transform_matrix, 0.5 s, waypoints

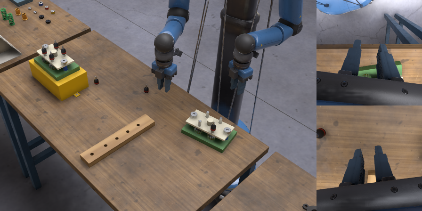R 391 -100 104, 0 1 -100, 0 100 1, 22. L 252 169 119, 0 0 -100, 43 90 0, 30. Base. Camera 1505 579 1215, -62 -39 -68, -54 84 0
right matrix: -1.000 0.001 -0.002 0.391 0.001 1.000 0.009 -0.100 0.002 0.009 -1.000 0.104; gripper: 0.022
left matrix: -0.905 0.426 -0.004 0.252 0.426 0.905 0.000 0.169 0.003 -0.002 -1.000 0.119; gripper: 0.030
base: 0.000 0.000 0.000

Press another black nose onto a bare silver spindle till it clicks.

right matrix: -1.000 0.002 -0.004 0.357 0.002 1.000 0.002 -0.215 0.004 0.002 -1.000 0.070
left matrix: -0.904 0.426 -0.004 0.253 0.426 0.905 0.000 0.170 0.003 -0.001 -1.000 0.119
